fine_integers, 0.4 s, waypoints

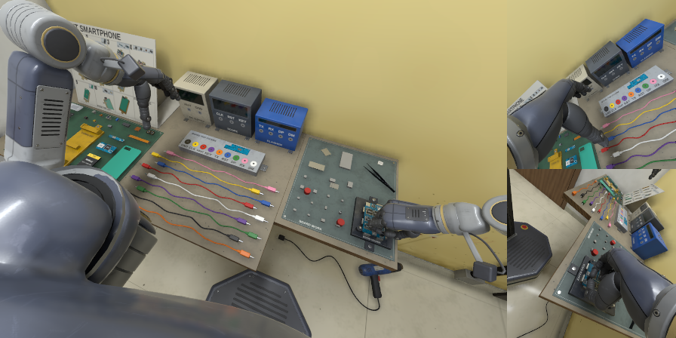R 377 -225 27, 0 4 -100, 2 100 4, 0, tips 17 35 107, 19 54 108, 6 43 68, -10 41 61, -21 40 55. L 390 392 236, 0 0 -100, -100 0 0, 96, tips 15 12 123, 21 -106 124, 4 -106 125, -13 -107 122, -28 -104 102. Base. Camera 98 27 571, 52 21 -83, 37 -93 0
37682,-22524,2661,244,31383,608,0,1733,3538,10651,1874,5410,10826,621,4339,6849,-966,4077,6120,-2088,4016,5539,38975,39183,23605,22202,-22196,-9,9600,1503,1199,12308,2110,-10566,12423,399,-10620,12530,-1255,-10690,12154,-2815,-10437,10222,0,0,0

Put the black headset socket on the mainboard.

37552,-23030,2415,168,31384,639,26,1759,3838,10525,1892,5141,10684,613,4338,6836,-980,4098,6153,-2049,4015,5541,38984,39210,23584,22217,-22194,-3,9600,1503,1199,12308,2110,-10566,12423,399,-10620,12530,-1255,-10690,12154,-2815,-10437,10222,-9,1,-2
